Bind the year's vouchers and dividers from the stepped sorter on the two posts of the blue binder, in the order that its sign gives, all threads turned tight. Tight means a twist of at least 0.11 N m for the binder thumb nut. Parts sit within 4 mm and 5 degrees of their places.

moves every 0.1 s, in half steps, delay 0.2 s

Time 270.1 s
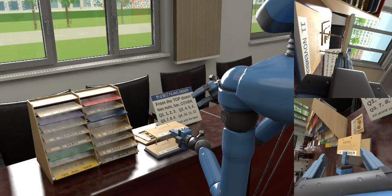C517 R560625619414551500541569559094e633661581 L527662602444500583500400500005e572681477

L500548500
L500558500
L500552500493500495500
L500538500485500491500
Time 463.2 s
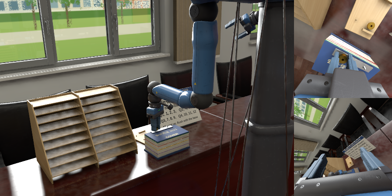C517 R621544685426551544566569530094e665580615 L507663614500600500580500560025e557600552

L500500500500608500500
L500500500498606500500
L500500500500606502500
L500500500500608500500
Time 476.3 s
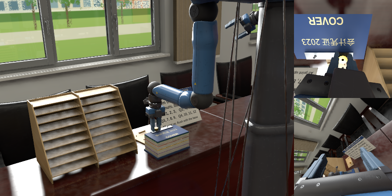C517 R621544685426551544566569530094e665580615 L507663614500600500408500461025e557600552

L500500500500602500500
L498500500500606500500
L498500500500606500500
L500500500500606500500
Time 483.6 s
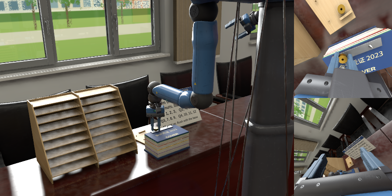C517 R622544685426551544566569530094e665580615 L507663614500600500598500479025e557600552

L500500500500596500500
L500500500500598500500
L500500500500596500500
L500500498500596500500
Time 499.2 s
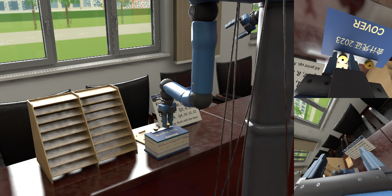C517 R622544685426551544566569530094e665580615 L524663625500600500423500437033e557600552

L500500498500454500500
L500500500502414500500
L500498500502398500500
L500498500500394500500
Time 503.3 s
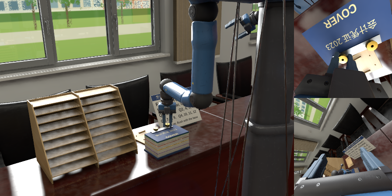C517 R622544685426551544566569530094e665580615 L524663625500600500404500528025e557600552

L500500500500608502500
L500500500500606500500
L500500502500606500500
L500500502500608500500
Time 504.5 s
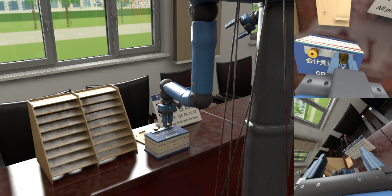C517 R621544685426551544566569530094e665580615 L524663625500600501596500528025e557600552

L502500500500606502500
L502500500498608500500
L502500500498608500500
L500500500500606500500
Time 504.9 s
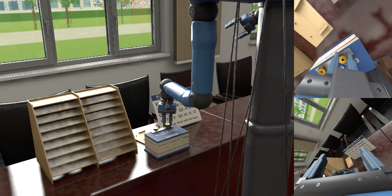C517 R621544685426551544566569530094e665580615 L524663625500600500591500458025e556600553

L500500498500606500500
L500500498500608500500
L500500498500608500500
L498500500500606500500
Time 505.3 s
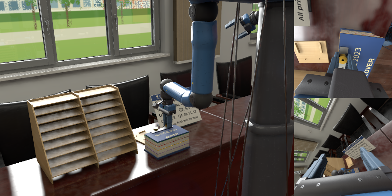C517 R622544685426551544566569530094e665580615 L524663625500600500521500402024e557600552

L498500500500606500500
L498500500500608500500
L498500500500600500500
L498498500500560500500
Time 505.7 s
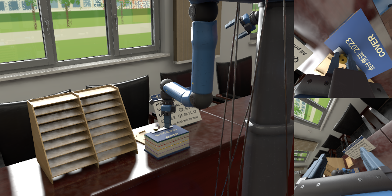C517 R622544685426551544566569530094e665580615 L524663625500600500442500418024e557600552

L500498500500520500500
hold
hold
hold
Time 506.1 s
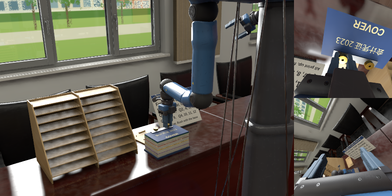C517 R622544685426551544566569530094e665580615 L524663625500600500423500437024e557600552

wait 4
L500496500500500500510
hold
hold
hold
L500498500
hold
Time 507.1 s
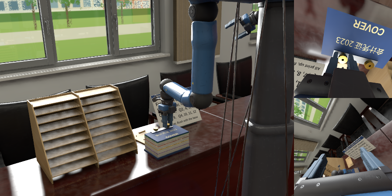C517 R622544685426551544566569530094e665580615 L524663625500600500423500436034e557600552

L500500500500476500500
L500500500500432500500
L500500500500404500500
L500500498500396500500
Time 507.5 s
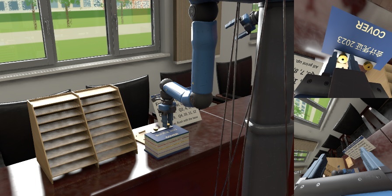C517 R622544685426551544566569530094e665580615 L524663625500600500449500414034e557600552

L500500498500392500500
L500500500500392500500
L500500500500394500500
L500500500500394500500
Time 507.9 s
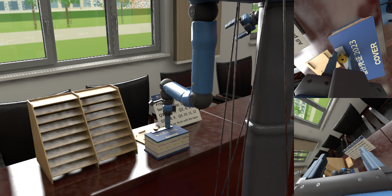C517 R622544685426551544566569530094e665580615 L524663625500600500528500404034e557600552

L500500500500394500500
L502498500500392500500
L500498500500392500500
L500500500500394500500
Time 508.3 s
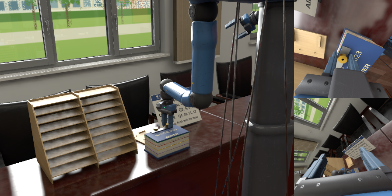C517 R622544685426551544566569530094e665580615 L524663625500600500584500446034e557600552

L500500502500394500500
L500500500500394500500
L500500500500394500500
L500500500500394500500
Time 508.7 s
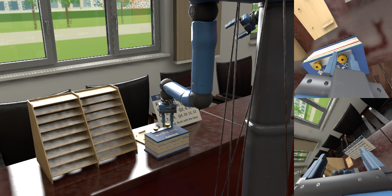C517 R622544685426551544566569530094e665580615 L524663625500600500597500525034e556600553

L498498500500392500500
L498498498502392500500
L500500500502394500500
L500500500500394500500
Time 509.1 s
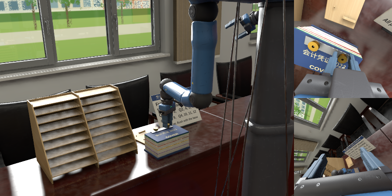C517 R622544685426551544566569530094e665580615 L524663625500600500538500592034e556600552

L500498500500392500500
L500500498500394500500
L500500498500394500500
L500500498500392500500
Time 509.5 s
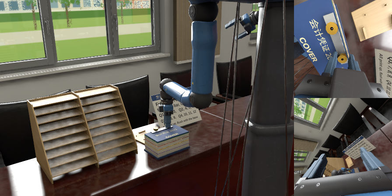C517 R622544685426551544566569530094e665580615 L524663625500600500468500595034e556600553

L500500500502392500500
L500500500502394500500
L500498498500394500500
L500498498500394500500
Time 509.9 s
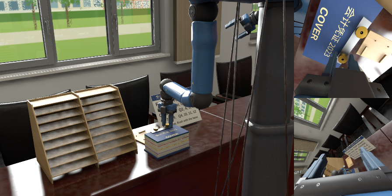C517 R622544685426551544566569530094e665580615 L524663625500600500405500531034e557600552

L500500500500418500500
L500500500500462500500
L500498500500490500487
hold
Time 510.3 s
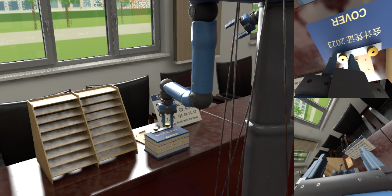C517 R622544685426551544566569530094e665580615 L524663625500600500401500484034e557600552

L500500500
hold
hold
hold
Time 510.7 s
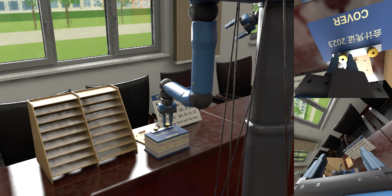C517 R622544685426551544566569530094e665580615 L524663625500600500401500484025e557600552

L500500500500526500494
L500500500500568500500
L500500500500596500500
L500500500500606500500
L500500502500608500500
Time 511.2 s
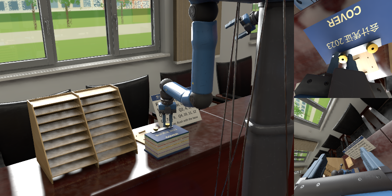C517 R622544685426551544566569530094e665580615 L524663625500600500402500518025e557600552

L500500502500606500500
L500500502500606500500
L500500502500608500500
L500500502500608500500
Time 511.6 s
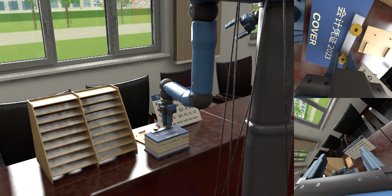C517 R622544685426551544566569530094e665580615 L524663625500600500455500589025e556600552

L500500502500606500500
L502500500500606500500
L502500500500606500500
L502500500498608500500
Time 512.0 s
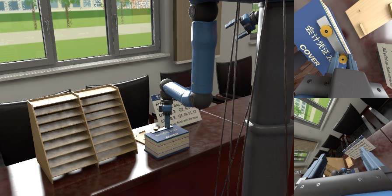C517 R622544685426551544566569530094e665580615 L524663625500600500525500597025e557600552

L502500500500608500500
L502500500500606500500
L502500500500606500500
L502500500500608500500
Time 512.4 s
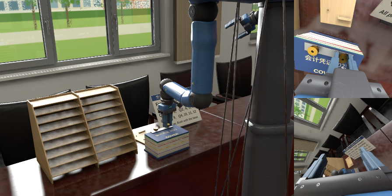C517 R621544685426551544566569530094e665580615 L524663625500600500588500547025e556600552

L502500500500608500500
L502500500500606500500
L502500500500606500500
L500500498500606500500
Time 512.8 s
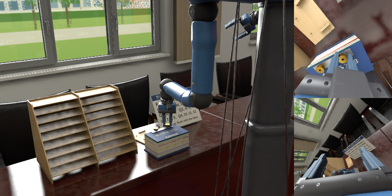C517 R621544685426551544566569530094e665580615 L524663625500600500595500467025e556600552

L500500498500608500500
L500500498500608502500
L500500500500606502500
L500500500500606500500
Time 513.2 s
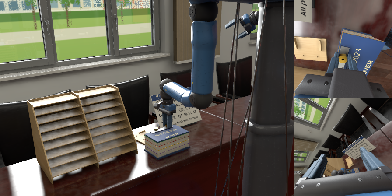C517 R622544685426551544566569530094e665580615 L524663625500600500531500405025e557600552

L500500500500608500500
L500500500500608500500
L500500500500606500500
L500500500500582500500
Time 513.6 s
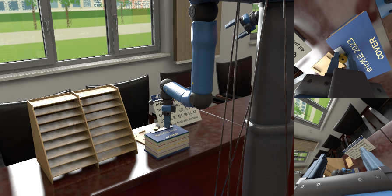C517 R622544685426551544566569530094e665580615 L524663625500600500460500408025e557600552

L500500500500538500500
hold
L500500500500502500500
hold
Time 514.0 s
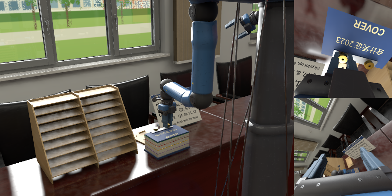C517 R622544685426551544566569530094e665580615 L524663625500600500423500436025e557600552

hold
L500500500500500500510
L500500500500500500508
hold
hold
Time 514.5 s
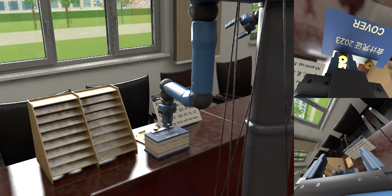C517 R622544685426551544566569530094e665580615 L524663625500600500422500437026e557600552

hold
hold
L500500500500474500500
L500500500500430500500
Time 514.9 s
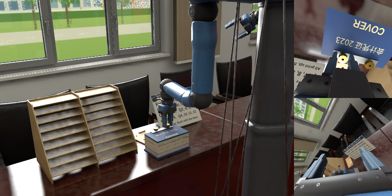C517 R622544685426551544566569530094e665580615 L524663625500600500422500437033e557600552

L500500500500402500500
L500498498500396500500
L500498500500394500500
L500500500500392500500
